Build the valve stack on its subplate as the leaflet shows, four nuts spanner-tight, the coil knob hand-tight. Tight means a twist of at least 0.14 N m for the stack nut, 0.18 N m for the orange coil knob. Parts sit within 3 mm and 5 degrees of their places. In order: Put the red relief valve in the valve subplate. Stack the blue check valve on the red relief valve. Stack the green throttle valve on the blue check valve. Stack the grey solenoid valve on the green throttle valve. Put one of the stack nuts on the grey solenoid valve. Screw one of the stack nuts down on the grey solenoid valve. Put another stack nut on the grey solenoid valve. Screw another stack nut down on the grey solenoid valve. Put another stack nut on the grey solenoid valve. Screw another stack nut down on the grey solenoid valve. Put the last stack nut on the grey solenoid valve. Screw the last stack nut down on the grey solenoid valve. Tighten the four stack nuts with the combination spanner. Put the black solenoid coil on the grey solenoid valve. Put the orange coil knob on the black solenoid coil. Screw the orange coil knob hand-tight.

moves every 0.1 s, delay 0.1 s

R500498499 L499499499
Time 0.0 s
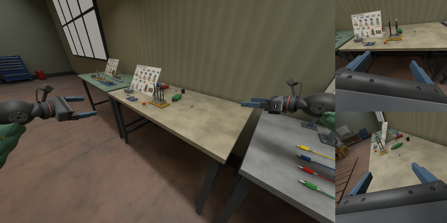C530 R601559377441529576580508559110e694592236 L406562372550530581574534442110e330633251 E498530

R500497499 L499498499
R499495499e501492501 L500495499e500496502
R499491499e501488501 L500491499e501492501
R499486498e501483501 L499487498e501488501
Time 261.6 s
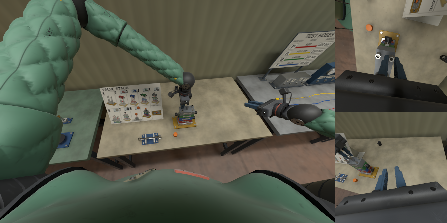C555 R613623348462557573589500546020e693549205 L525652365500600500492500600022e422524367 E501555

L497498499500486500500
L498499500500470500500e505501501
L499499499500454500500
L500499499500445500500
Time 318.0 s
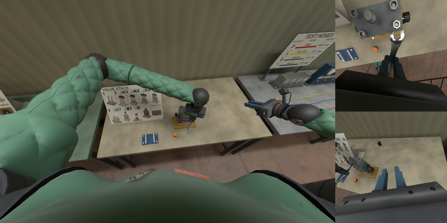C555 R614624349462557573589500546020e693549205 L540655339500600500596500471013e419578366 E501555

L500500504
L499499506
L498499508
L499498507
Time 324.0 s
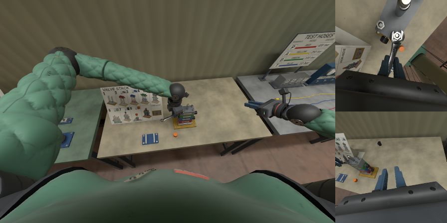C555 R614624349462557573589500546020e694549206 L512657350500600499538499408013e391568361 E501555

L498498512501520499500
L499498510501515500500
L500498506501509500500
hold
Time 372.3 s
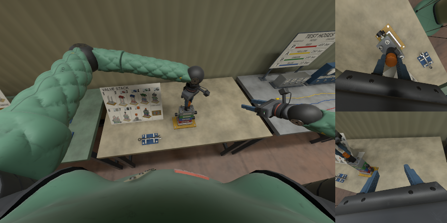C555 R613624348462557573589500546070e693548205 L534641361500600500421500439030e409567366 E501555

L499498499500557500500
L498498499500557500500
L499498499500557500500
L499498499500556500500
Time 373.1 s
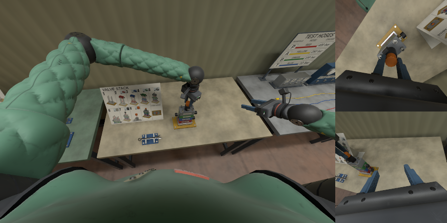C555 R614624349462557573589500546070e694549205 L535642361500600500447500585030e411558367 E501555

L499498498500535500500
L499498498500514500500
hold
hold
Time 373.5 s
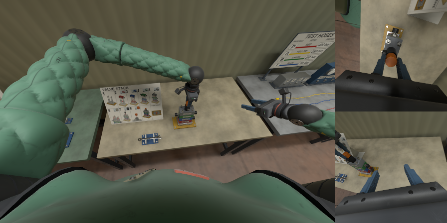C555 R614624348462557573589500546070e693549205 L534641361500600500486500599030e412555368 E501555

L499498498500499500510
L499498498500499500509
hold
hold
hold
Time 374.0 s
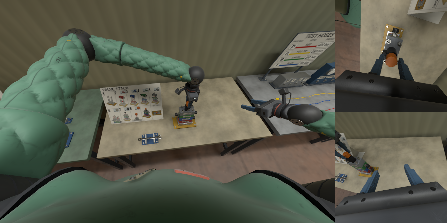C555 R613624348462557573589500546070e693549205 L534641361500600500486500599039e412555368 E501555

L499499500500495500500
L499499500500488500500
L499499499500471500500
L499499499500454500500e501509500
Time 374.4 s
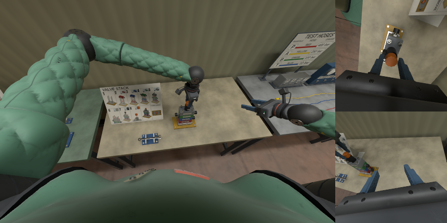C555 R614624349462557573589500546070e693549205 L535641361500600500478500597039e412556368 E501555

L498498499500446500500
L499498499501443500500
L499499498501444500500
L499499498500443500500
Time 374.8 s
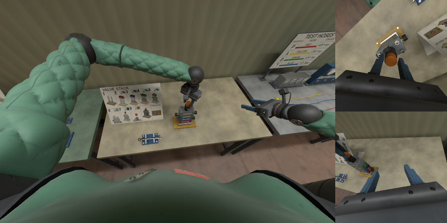C555 R614624349462557573589500546070e693549205 L535641361500600500418500557039e411559367 E501555

L499498499500443499500e501512499
L499499500500443499500
L498499499500443500500
L498499499500443500500
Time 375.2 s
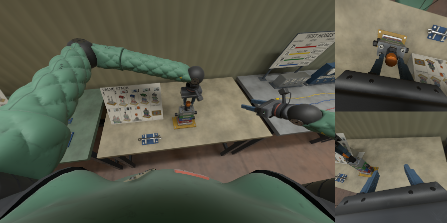C555 R614624349462557573589500546070e693549205 L535641361500600500402500478039e410564367 E501555

L499498499500445500500
L499499498500445500500
L499498499501443500500e503512499
L499499499501444500500
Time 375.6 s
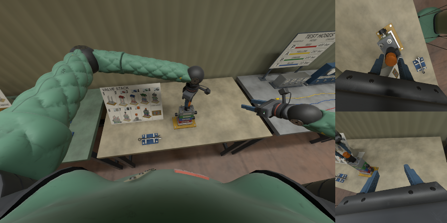C555 R614624349462557573589500546070e693549205 L534641361500600500450499413039e409570366 E501555

L499499499500444500500
L499499498500444500500
L499499498500444500500
L499499499501444500500
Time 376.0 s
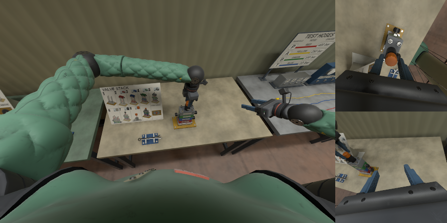C555 R614624349462557573589500546070e693549205 L534641361500600500531500405039e408576364 E501555

L499499499501443500500
L499499499500443500500
L499499499500444499500e503516496
L499499499500444500500
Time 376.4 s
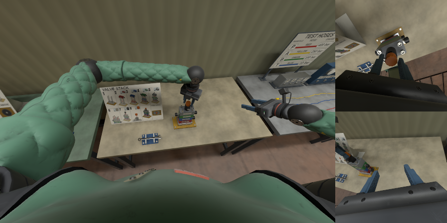C555 R614624349462557573589500546070e693549205 L534641361500600500591500459039e408583363 E501555

L499498499500444500500
L499499499500443500500
L499499499501443500500
L499499498500443500500
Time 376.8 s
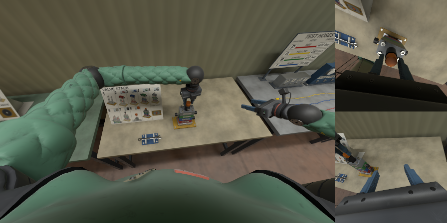C555 R614624349462557573589500546070e693549205 L534641362500600500592500538039e408591360 E501555

L499499498500443500500
L499499499500459500500
L499498499500480500500
L499499499
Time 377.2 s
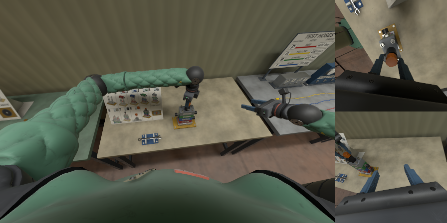C555 R614624349462557573589500546070e693549205 L534641361500600500541500591039e409600357 E501555

hold
L499499499500501500461
L499498499
hold
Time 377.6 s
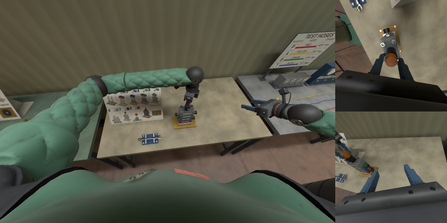C555 R614624349462557573589500546070e693549205 L534641361500600500537500593039e409600357 E501555

hold
hold
L499498498501503500500
L499498498501509500500
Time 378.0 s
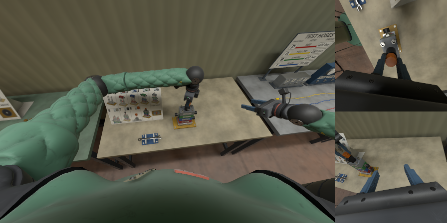C555 R613624349462557573589500546070e693549205 L534641361500600500537500593030e409600357 E501555

L499498498500524500500
L499498498500542500500e502481508
L499498498500552500500
L499498498500556500500
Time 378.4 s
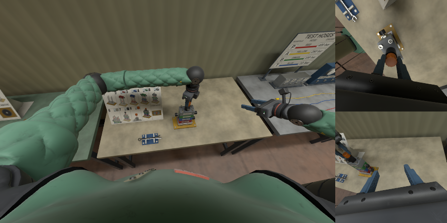C555 R614624349462557573589500546070e694549205 L535641361500600500566500575030e409596359 E501555

L499498498500558500500
L499498498500558500500
L499498498500556500500
L499498498500557500500
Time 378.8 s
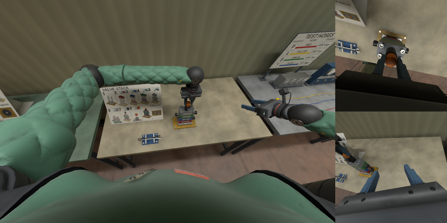C555 R614624349462557573589500546070e693549205 L535641361500600500600500503030e408587361 E501555

L498498498500557500500
L498498498500557500500e504481506
L498498498500556500500
L498498498500557500500
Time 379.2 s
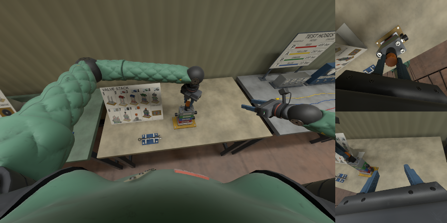C555 R614624348462557573589500546070e693549205 L535641361500600500569500428030e408579363 E501555

L498498498500557500500
L498498498500557500500
L498498498500556500500
L498498498500556500500e508484504
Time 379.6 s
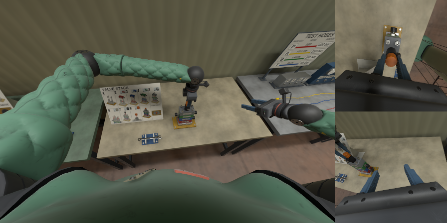C555 R613624348462557573589500546070e693549205 L535641361500600500493500400030e409573365 E501555

L498498498500556500500
L498498498500556500500
L498498499500557500500
L498498499500556500500
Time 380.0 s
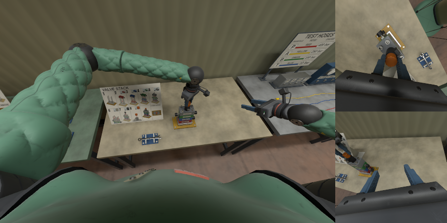C555 R613624348462557573589500546070e693549205 L535642361500600500422500438030e409566366 E501555

L498498499501557500500
L499498499501556500500
L499498499500556500500
L499498499500557500500
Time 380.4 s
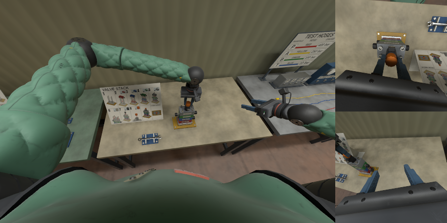C555 R613624349462557573589500546070e693549205 L534642361500600500401500515030e410562367 E501555

L499498499500557500500e508489502
Re502501507 L499498499500556500500
L499498499500556500500
L499498498500548500500
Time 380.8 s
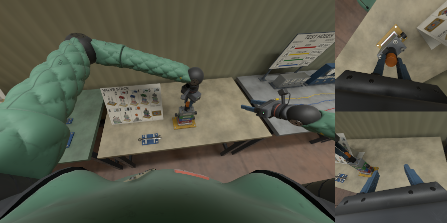C555 R614625349462557573589500546070e694549205 L535643361500600500444500583030e412558367 E501555

L499498498500526500500
L499498498500509500500
hold
hold
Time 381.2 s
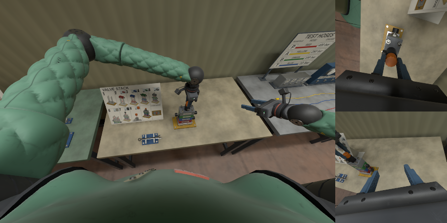C555 R614624348462557573589500546070e693549205 L534642361500600500486500599030e412555368 E501555

L499498498500499500510
L499498498500499500509
hold
hold
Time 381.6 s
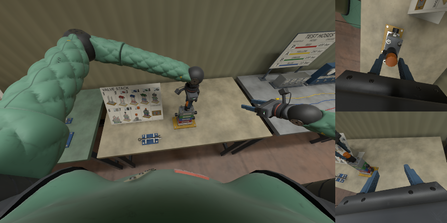C555 R614624348462557573589500546070e693549205 L535642361500600500486500599040e412555368 E501555

L499499500501498500500
L499499500501493500500
L499499499500482500500e504501501
L499499499500464500500
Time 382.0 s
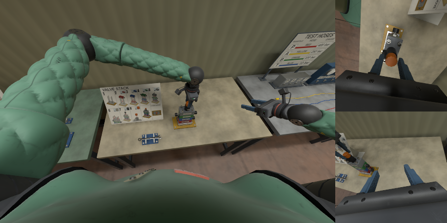C555 R614624349462557573589500546070e693549205 L535642361500600500481500598039e412555368 E501555

L499498499500449500500
L499498498500443500500
L498499499500443500500
L498499499500443499500
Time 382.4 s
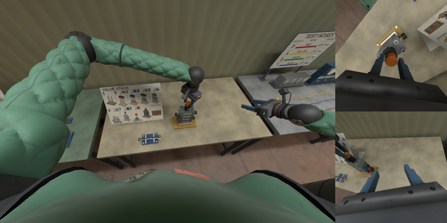C555 R613624349462557573589500546070e693549205 L535641361500600500419500558039e411559367 E501555

L499499499500443499500
L499498499500443500500
L499498499500443500500
L499499499500442500500e502512499
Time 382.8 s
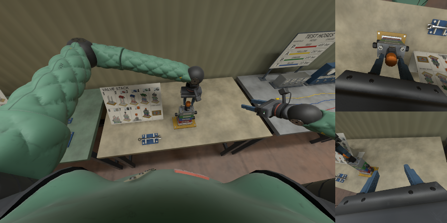C555 R614624349462557573589500546070e693549205 L535641361500600500401500490039e410563367 E501555

L499499499500442500500
L499499498500443500500
L498499498500452500500
L499498499501473500500
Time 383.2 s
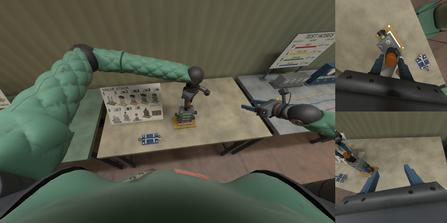C555 R614624349462557573589500546070e693549205 L534642361500600499442499419039e409569366 E501555

hold
hold
L499499499500500500500
L499499499500500500461
hold
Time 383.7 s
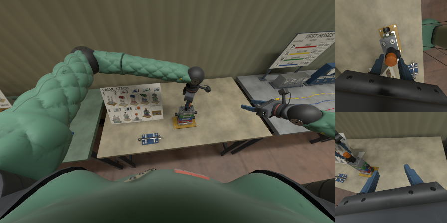C555 R614624349462557573589500546070e693549205 L535642361500600500463500407039e409570366 E501555

hold
hold
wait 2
L498498498500502500500
L498498498500507500500
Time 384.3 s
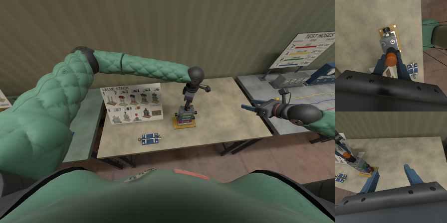C555 R613624349462557573589500546070e693549205 L535642361500600500462500407030e409570366 E501555

L498498498500518500500
L498498498500536500500
L499499498500549500500
L499499498500555500500
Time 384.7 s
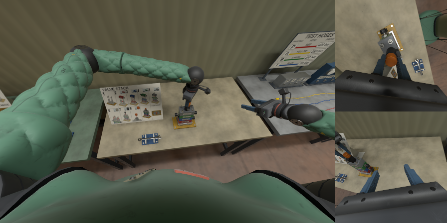C555 R613624348462557573589500546070e693549205 L534642361500600500439500420030e409568366 E501555

L499499499500556500500
L498499499500555500500e506487503
L498499499500556500500
L499499499500556500500
